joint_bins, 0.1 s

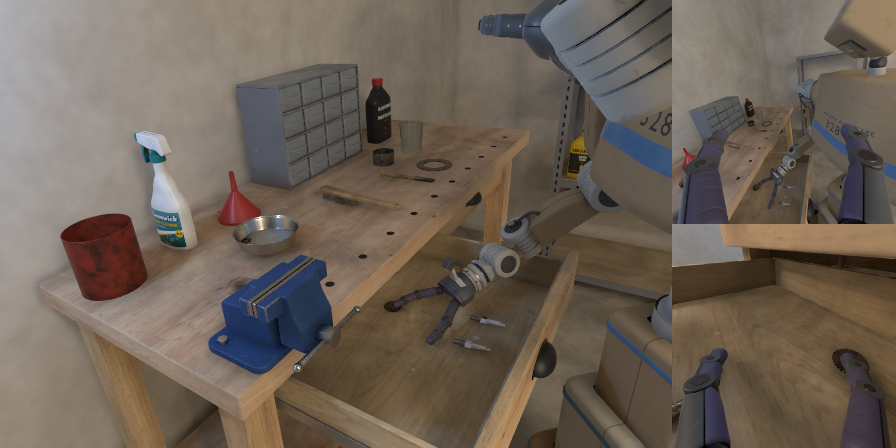R joints -17 2 19 73 -31 10 82, 374 -295 16, 91 20 -37, 20 -98 -5, 126, tips 0 -75 146, 0 75 146. L joints 82 28 -36 78 -84 56 136, 341 72 615, -46 -89 -7, -88 46 -9, 126, tips 0 75 146, 0 -74 147. Torso joints 564. Camera 631 494 656, -12 -89 -43, -98 17 -8

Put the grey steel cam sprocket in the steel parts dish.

125 125 127 130 129 128 126 255 128 128 128 128 127 128 128 128 128 128 128 128 128 255 128 128 128 128 128 128 128
